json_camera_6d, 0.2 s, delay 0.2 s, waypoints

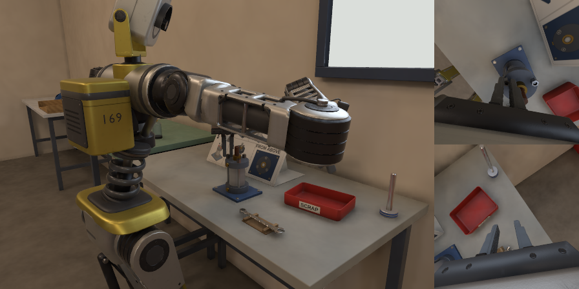R 281 54 820, 41 84 35, 28 25 -93, 32. L 38 30 1127, 2 96 27, 100 0 -7, 12. Base. Camera 473, -2 -96 -26
{"right": {"position": [0.281, 0.054, 0.820], "rotation": [0.869, -0.476, 0.133, 0.279, 0.249, -0.928], "gripper": 0.032}, "left": {"position": [0.038, 0.030, 1.127], "rotation": [0.065, -0.267, 0.961, 0.998, -0.001, -0.068], "gripper": 0.012}, "base": [0.000, 0.000, 0.000]}

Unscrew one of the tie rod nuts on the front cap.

{"right": {"position": [0.281, 0.054, 0.820], "rotation": [0.870, -0.474, 0.138, 0.283, 0.249, -0.926], "gripper": 0.032}, "left": {"position": [0.038, 0.031, 1.127], "rotation": [-0.419, -0.235, 0.877, 0.908, -0.128, 0.399], "gripper": 0.020}, "base": [0.000, 0.000, -0.001]}
